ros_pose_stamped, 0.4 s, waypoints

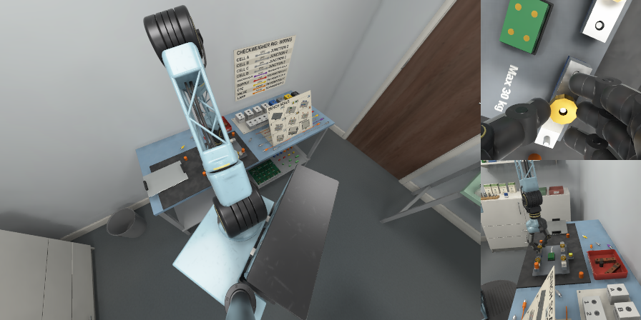R 398 -335 83, 0 0 -100, -98 18 0, 24, tips 0 -22 176, 30 16 177, 0 25 179, -30 15 176. Base. Camera -24 141 968, 28 -50 -82, -87 -49 0
pose: {position: {x: 0.3983, y: -0.3352, z: 0.0829}, orientation: {x: 0.642, y: -0.767, z: -0.002, w: 0.001}}
gripper: {position: 0.0239}
thumb: {thumb_x: 0.0000, thumb_y: -0.0222, thumb_z: 0.1756}
index: {index_x: 0.0303, index_y: 0.0161, index_z: 0.1769}
middle: {middle_x: 0.0000, middle_y: 0.0250, middle_z: 0.1791}
ring: {ring_x: -0.0303, ring_y: 0.0146, ring_z: 0.1763}
base: {forward: 0.0000, left: 0.0000, turn_left: 0.000}

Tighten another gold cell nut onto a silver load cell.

pose: {position: {x: 0.3966, y: -0.3361, z: 0.0828}, orientation: {x: 0.324, y: -0.946, z: 0.000, w: 0.000}}
gripper: {position: 0.0232}
thumb: {thumb_x: 0.0000, thumb_y: -0.0231, thumb_z: 0.1756}
index: {index_x: 0.0303, index_y: 0.0169, index_z: 0.1769}
middle: {middle_x: 0.0000, middle_y: 0.0259, middle_z: 0.1791}
ring: {ring_x: -0.0303, ring_y: 0.0147, ring_z: 0.1762}
base: {forward: 0.0000, left: -0.0001, turn_left: 0.000}
